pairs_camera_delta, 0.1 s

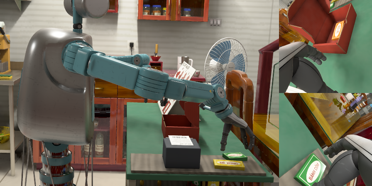R 355 198 1451, -1 99 10, 96 -2 27, 87, tips 15 -4 125, 21 97 127, 4 99 125. L 73 44 1940, -3 98 19, -78 -14 61, 90, tips 15 6 124, 21 -100 125, 4 -99 125. Base. Camera 510, 4 -98 -19

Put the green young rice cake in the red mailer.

R: position x=-1 y=+23 z=+4 rotation rx=+0.0 ry=+0.0 rz=-0.1 grip=-4 thumb thumb_x=+0 thumb_y=+2 thumb_z=-1 index index_x=+0 index_y=+3 index_z=-1 middle middle_x=+0 middle_y=-5 middle_z=+0 | L: position x=+0 y=+0 z=+0 grip=+1 thumb thumb_x=+0 thumb_y=+0 thumb_z=+0 index index_x=+0 index_y=+0 index_z=+0 middle middle_x=+0 middle_y=+0 middle_z=+0 | base forward=+0 left=+0 turn_left=+0.0
